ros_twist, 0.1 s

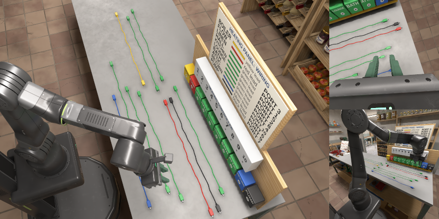R 483 -331 249, 44 -11 -89, -23 -97 0, 26. Base. Camera 377 -622 1178, 18 49 -85, 94 -35 0

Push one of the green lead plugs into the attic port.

twist: {linear: {x: 0.192, y: -0.025, z: -0.094}, angular: {x: -0.08, y: -0.31, z: -0.16}}
gripper: {position: 0.026}
cmd_vel: {linear: {x: 0.000, y: 0.000}, angular: {z: 0.00}}
